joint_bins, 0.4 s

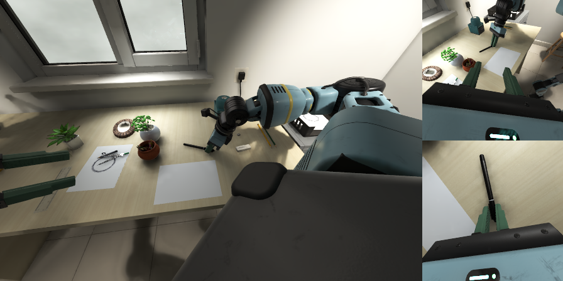R joints -52 92 76 126 -106 57 21, 464 -388 15, 40 15 -90, 35 -94 0, 14. L joints 93 16 -34 97 97 -81 127, 517 -27 218, -13 -90 -43, -91 27 -31, 48. Torso joints 276. Camera 204 -66 433, 45 -59 -67, -79 -61 0

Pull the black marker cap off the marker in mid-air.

132 127 130 130 131 133 126 0 132 124 123 125 123 127 129 112 128
